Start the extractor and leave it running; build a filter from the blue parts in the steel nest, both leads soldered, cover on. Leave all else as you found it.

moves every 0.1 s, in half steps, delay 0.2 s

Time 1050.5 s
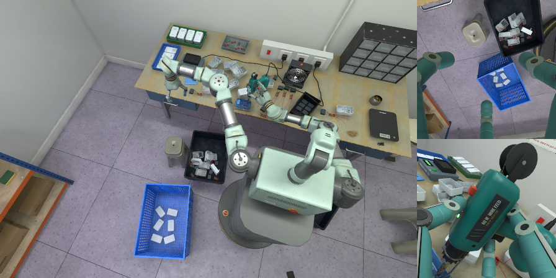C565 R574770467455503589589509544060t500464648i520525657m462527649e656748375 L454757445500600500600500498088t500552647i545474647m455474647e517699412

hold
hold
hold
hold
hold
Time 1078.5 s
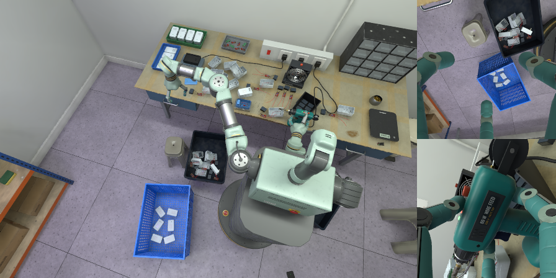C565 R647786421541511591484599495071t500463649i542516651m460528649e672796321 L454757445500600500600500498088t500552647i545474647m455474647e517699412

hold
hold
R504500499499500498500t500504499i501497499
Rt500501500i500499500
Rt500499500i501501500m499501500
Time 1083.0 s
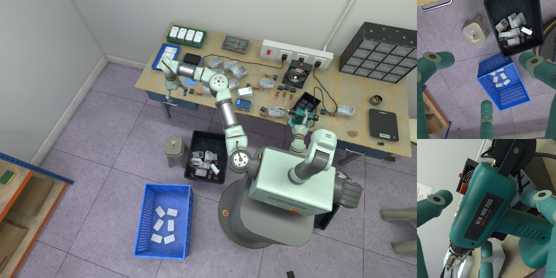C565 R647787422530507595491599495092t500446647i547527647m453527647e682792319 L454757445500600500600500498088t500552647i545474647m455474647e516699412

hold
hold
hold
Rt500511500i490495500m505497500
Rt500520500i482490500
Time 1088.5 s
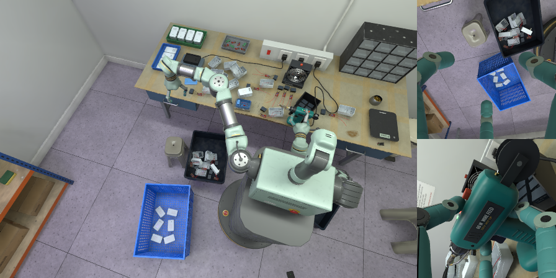C565 R647782422529507595491600495062t500461648i522518648m456522647e682791321 L454757445500600500600500498088t500552647i545474647m455474647e516699412

R499446498500496496500t500516496m505502499e509484524
R497426499500496494500e511478534
R497406499499494492500
R496386500498494490500t500507497m502505498
R494370500498492488500t500509496m502505497
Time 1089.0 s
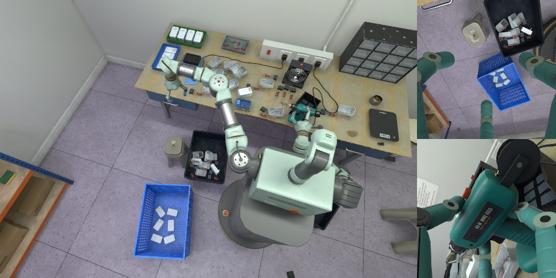C565 R646773422528507596494600495061t500463648i522520648m457523647e683789323 L454757445500600500600500498088t500552647i545474647m455474647e516699412

R490364502497490486500t500512495m502505497
R486364503497490482500t500513495m501501498
R479372506496488478500t500514496m500497500
R470380511496486474500t500513498m498492503
R461392515497482469500
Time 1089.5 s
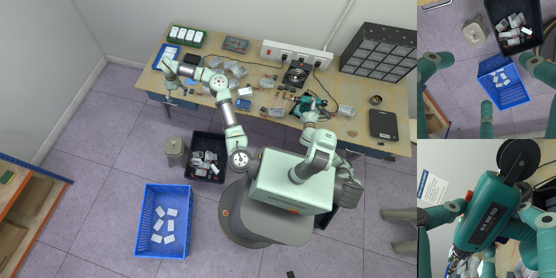C565 R644746423522507597505600492061t500467645i523523648m459529644e683781338 L454757445500600500600500498088t500552647i545474647m455474647e516699412

R452402520495480465500
R445414523496476461500t500498501m501495500
R437426526497476458500m502494499
R431440528498474456500t500498500m503493498
R426452530500474455500t500503498m505495498
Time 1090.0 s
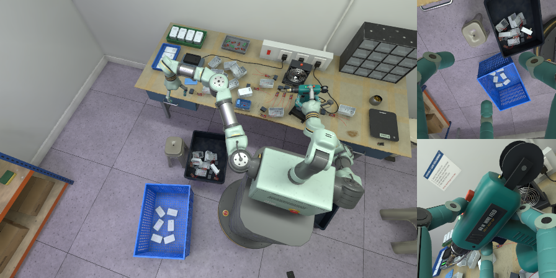C565 R635729427511506599527596491061t500464647i521522648m457525647e681770351 L454757445500600500600500498088t500552647i545474647m455474647e517699412

R425462533503474456500t500508497m505498499
R421472534505474456500t500514496m506502500
R419482535506474455500
R417488535506474455500
R417494535508474454500t500505500m499501501
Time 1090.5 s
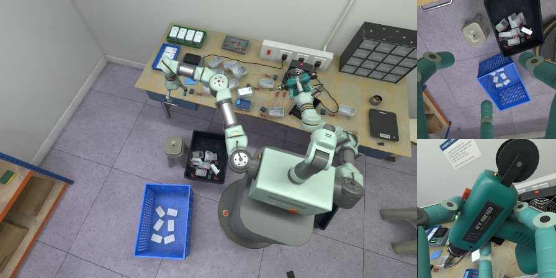C565 R620721435496505600556583498060t500463647i521520648m458523646e681755362 L454757445500600500600500498088t500552647i545474647m455474647e517699412

R417494535509474456500t500507500
R417496535509474456500t500509500m499500502
R418496537509474456500t500512499m500499501
R417502535509474456500t500514497m502498501
R418510537509474456500t500515495m504497499
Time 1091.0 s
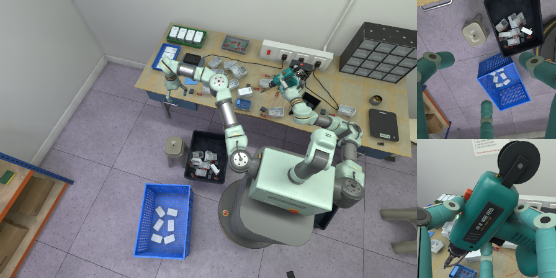C565 R602721443480504598577562514061t500464648i520521647m456525647e680741369 L454757445500600500600500498088t500552647i545474647m455474647e517699412

R417524535510474458500
R417536535510476460500
R421554534512478463500t500500499m503499499e457460523
R427566532513480465500t500500498m505499499e448470522
R435580527510482470500t500501497m507498498e451478518
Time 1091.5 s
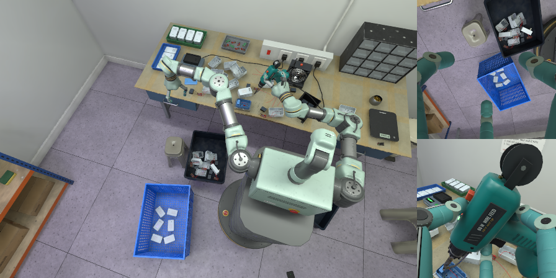C565 R583726451463506593588534533061t500465647i519523647m456525647e672728375 L454757445500600500600500498088t500552647i545474647m455474647e517699412

R446588522510484475500t500506496m508500498e454504513
R459592516508488482500t500511497m508501499e459524509
R470590511506490487500t500515497m507503500e465546503
R481580507e474548499
R490568502502496495500
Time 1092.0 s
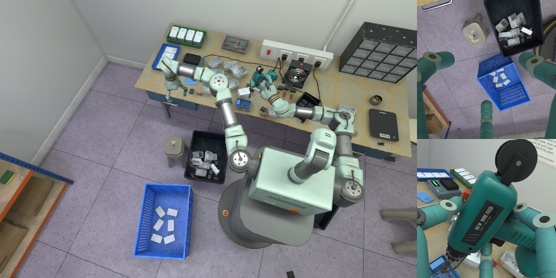C565 R573742456456507589589518543059t500462645i520519647m459524645e665727378 L454757445500600500600500498088t500552647i545474647m455474647e517699412

R497556497m497498501
R500542496t500511497i495487497m495496502
R500528496m494494502
R501514497m498495502
R501506497i499486498m503496501
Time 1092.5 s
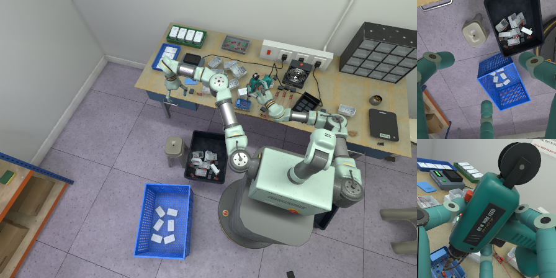C565 R571756457454507588588515545061t500465646i519522647m455524647e661736377 L454757445500600500600500498088t500552647i545474647m455474647e517699412

Ri501486499m508500499
hold
hold
Ri499487498m504502498
Ri498487498m505503497
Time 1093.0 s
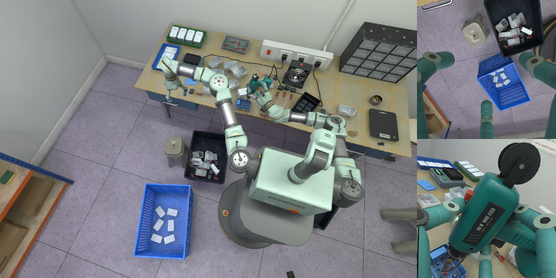C565 R571758457454507589588515545060t500465646i520522648m456524647e661738377 L454757445500600500600500498088t500552647i545474647m455474647e517699412

Ri497487498m506503497
hold
Ri496486497m506500499
Rt500510497i495486497m505498501
R502494495
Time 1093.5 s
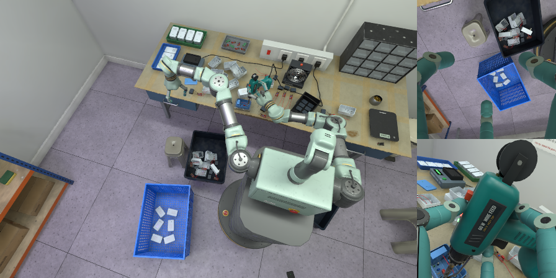C565 R571757457454507589588515545060t500465646i521522648m458526645e661738377 L454757445500600500600500498088t500552647i545474647m455474647e517699412

hold
hold
hold
R501494497
hold
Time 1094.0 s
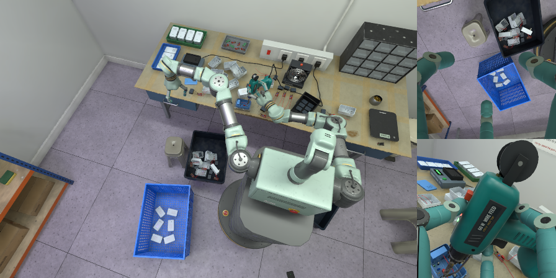C565 R571757457454507588588515545060t500465646i521522648m458526646e661738377 L454757445500600500600500498088t500552647i545474647m455474647e517699412

hold
hold
hold
hold
hold
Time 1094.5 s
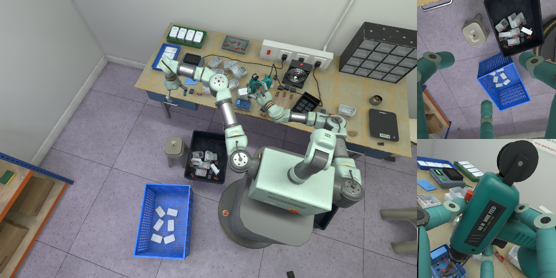C565 R571757457454507589588515545060t500465646i521522648m458526646e661738377 L454757445500600500600500498088t500552647i545474647m455474647e517699412

hold
hold
hold
hold
hold
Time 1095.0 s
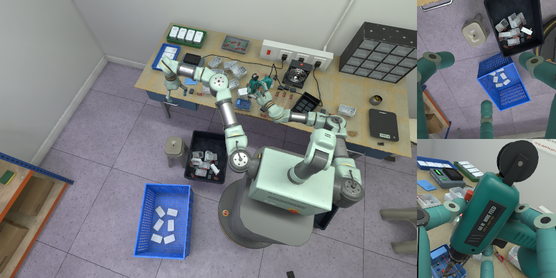C565 R571757457454507589588515545060t500465646i521522648m458526646e661738377 L454757445500600500600500498088t500552647i545474647m455474647e517699412

hold
hold
hold
hold
hold
